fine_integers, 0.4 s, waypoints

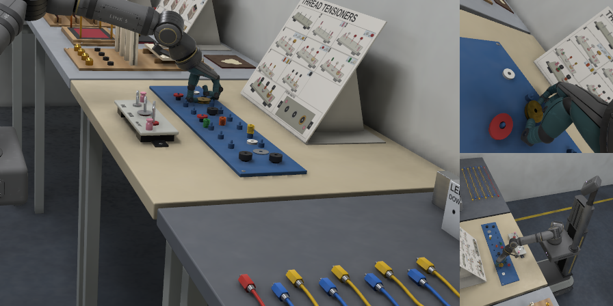R 613 164 6, 3 1 -100, 98 18 3, 19, tips 14 17 90, 14 60 91, 6 37 58. Base. Camera 35 -1536 470, 34 89 -31, 94 -33 8
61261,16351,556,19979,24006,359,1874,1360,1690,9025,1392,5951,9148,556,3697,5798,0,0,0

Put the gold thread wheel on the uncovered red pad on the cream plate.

60930,15945,2872,19963,24008,355,364,1367,2350,8887,1518,5044,8905,557,3698,5474,2,-11,-1
